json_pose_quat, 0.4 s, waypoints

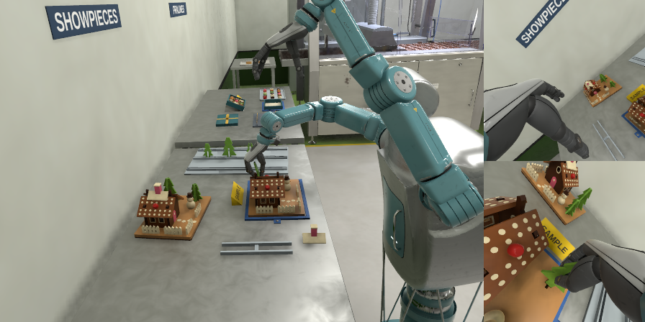R 574 -335 65, -22 -2 -98, 97 5 -22, 1, tips 15 39 124, 21 55 125, 4 55 125. L 496 9 525, 6 0 -100, -100 0 -6, 96, tips 15 12 123, 21 -106 124, 4 -106 125. Base. Camera 530 1039 711, 7 -92 -39, -100 -5 -6
{"right": {"position": [0.574, -0.335, 0.065], "rotation": [0.075, -0.683, -0.722, 0.082], "gripper": 0.001, "thumb": [0.015, 0.039, 0.124], "index": [0.021, 0.055, 0.125], "middle": [0.004, 0.055, 0.125]}, "left": {"position": [0.496, 0.009, 0.525], "rotation": [0.022, -0.707, 0.707, -0.021], "gripper": 0.096, "thumb": [0.015, 0.012, 0.123], "index": [0.021, -0.106, 0.124], "middle": [0.004, -0.106, 0.125]}, "base": [0.000, 0.000, 0.000]}

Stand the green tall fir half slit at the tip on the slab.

{"right": {"position": [0.568, -0.335, 0.062], "rotation": [0.029, -0.686, -0.726, 0.036], "gripper": 0.000, "thumb": [0.016, 0.050, 0.121], "index": [0.020, 0.049, 0.123], "middle": [0.004, 0.050, 0.124]}}
